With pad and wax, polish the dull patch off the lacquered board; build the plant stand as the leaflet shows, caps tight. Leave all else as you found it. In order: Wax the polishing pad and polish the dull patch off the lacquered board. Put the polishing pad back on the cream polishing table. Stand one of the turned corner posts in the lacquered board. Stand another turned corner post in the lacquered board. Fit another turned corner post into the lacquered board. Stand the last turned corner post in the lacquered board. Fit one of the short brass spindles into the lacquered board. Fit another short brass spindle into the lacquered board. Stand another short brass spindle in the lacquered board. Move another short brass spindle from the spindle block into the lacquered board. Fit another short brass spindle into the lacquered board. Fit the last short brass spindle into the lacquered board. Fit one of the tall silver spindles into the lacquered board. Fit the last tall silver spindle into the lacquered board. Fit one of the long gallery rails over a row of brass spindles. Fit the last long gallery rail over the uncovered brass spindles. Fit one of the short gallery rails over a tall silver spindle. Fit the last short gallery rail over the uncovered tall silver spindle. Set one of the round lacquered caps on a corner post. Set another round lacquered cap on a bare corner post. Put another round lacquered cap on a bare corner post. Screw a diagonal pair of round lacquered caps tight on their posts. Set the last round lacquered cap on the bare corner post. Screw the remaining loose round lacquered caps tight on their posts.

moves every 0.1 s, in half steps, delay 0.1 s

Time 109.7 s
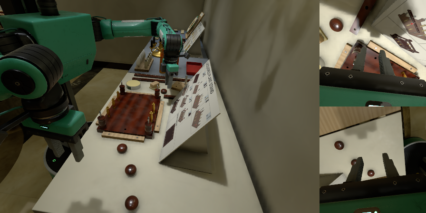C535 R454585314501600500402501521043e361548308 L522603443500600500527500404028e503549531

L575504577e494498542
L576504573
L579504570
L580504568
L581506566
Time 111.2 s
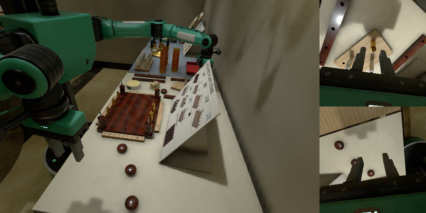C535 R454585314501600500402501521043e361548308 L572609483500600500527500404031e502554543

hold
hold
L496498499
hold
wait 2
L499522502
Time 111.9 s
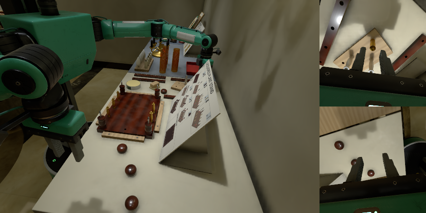C535 R454585314501600500402501521043e361548308 L572609482500600500527500404031e502554543

L499544502
L497552501
L497548501
L497536501
L499520502e501504490
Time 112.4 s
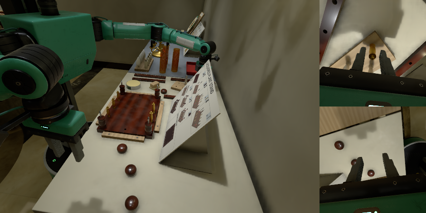C535 R454585314501600500402501521043e361548308 L572619482500600500527500404031e502559543

L499508502e501498492
hold
hold
L499498502501500498469
hold
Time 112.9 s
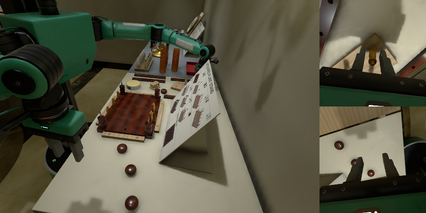C535 R454585314501600500402501521043e361548308 L572622482500600500527500404031e502559542

hold
hold
L497492501
L497466501
L496436501
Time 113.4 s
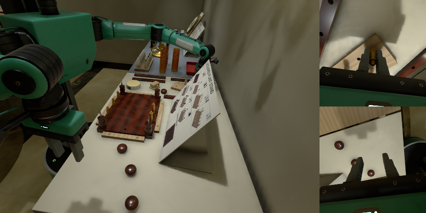C535 R454585314501600500402501521043e361548308 L572622482501600500527500404014e502559542

L486416493
L472408482
L450422466e498462499
L432442451499500502500
L422464443
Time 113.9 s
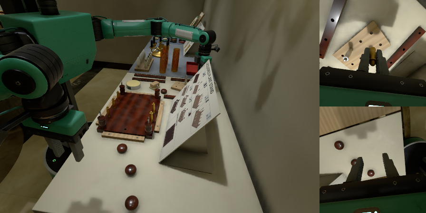C535 R454585314501600500402501521043e361548308 L567602478501600500528500404014e502550544

L417482439
L414500438
L414508436e505502479
L414516436e505502474
L415520439e505508472
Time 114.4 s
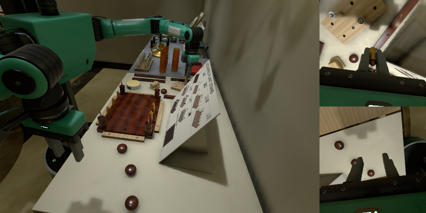C535 R454585314501600500402501521043e361548308 L545599461501600500528500404014e502548543

L417526439e506510464
L418526438
L417532441
L420532443
L424536446
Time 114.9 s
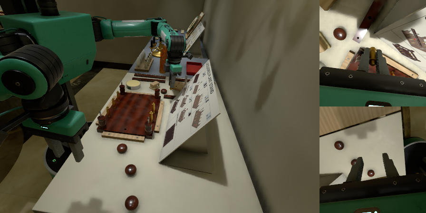C535 R454585314501600500402501521043e361548308 L522606443501600500528500404014e503550534

L431536449
L443534457e501512454
L454532469e500514462
L476518485e500514481
L492506497e500508494
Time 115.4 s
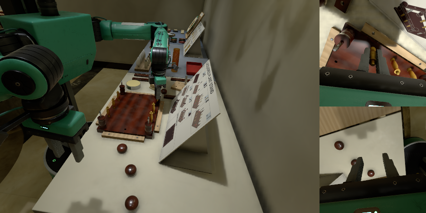C535 R454585314501600500402501521043e362548308 L505616430501600500527500404014e504555522

Le499498496
hold
hold
hold
hold
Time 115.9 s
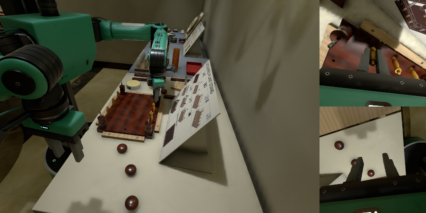C535 R454585314501600500402501521043e362548308 L504617430500600500527500404014e504555522

hold
L501496504
hold
L499498504
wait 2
L497502501
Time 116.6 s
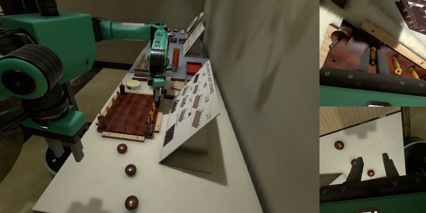C535 R454585314501600500402501521043e362548308 L504617430500600500527500404014e504555522

L497506501501500498500
L497508501
L497510503
L497510503
L499510502
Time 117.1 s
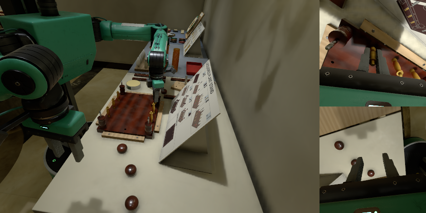C535 R454585314501600500402501521043e362548308 L504619430501600500527500404014e504556521

L499508502
L499508502
L499506504
hold
hold
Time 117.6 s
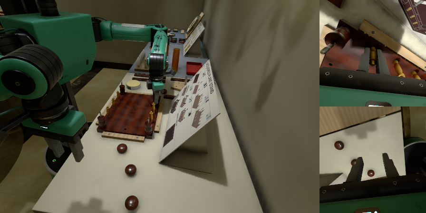C535 R454585314501600500402501521043e362548308 L504622430501600500527500404014e504557521

L499500502500500500514
hold
hold
hold
L499482502
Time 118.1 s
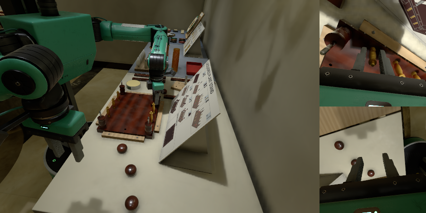C535 R454585314501600500402501521043e362548308 L504622430501600500527500404028e504558521

L499456502
L502438507
L510430514
L530440529
L553464548
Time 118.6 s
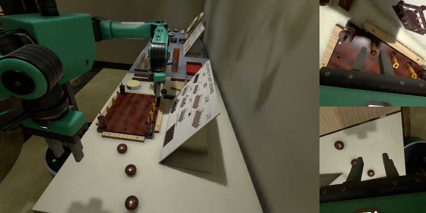C535 R454585314501600500402501521043e362548308 L506609432501600500527500404028e504552523

L568484562e498494548
L572490567e497496552
L570492567500500500503e494494547
L571494565
L571494563
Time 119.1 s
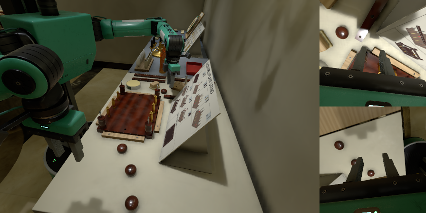C535 R453585314501600500402501521043e361548308 L524605448501600500527500404031e503550536

L573492564
L572498567
L570498567e495502528
L568500562500500500500e495498521
L563500558
